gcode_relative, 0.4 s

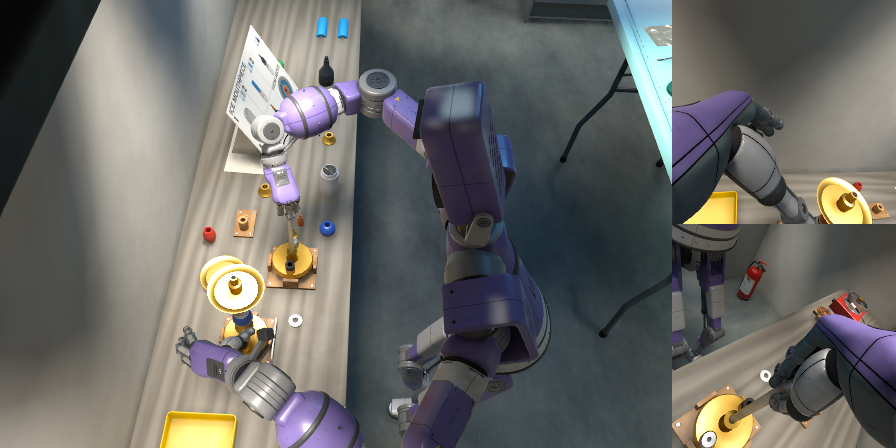R 435 -214 280, 1 -1 -100, -39 92 -1, 6, tips 14 32 124, 23 51 125, 7 55 125, -10 40 64. L 518 231 475, 7 -76 -64, -100 -9 0, 96, tips 15 12 123, 21 -106 124, 4 -106 125, -13 -107 122. Base. Camera 291 733 1522, 2 -59 -81, -100 -5 2

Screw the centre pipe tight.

T1 G91 G1 X2.1 Y0.4 Z-0.9 A0.1 B0.0 C-45.9 S0.0
T1 M100 (thumb) 0.0 2.3 -0.8
T1 M100 (index) -0.6 -2.3 -1.1
T1 M100 (middle) 0.3 -3.5 -1.2
T1 M100 (ring) 0.0 0.1 -2.2
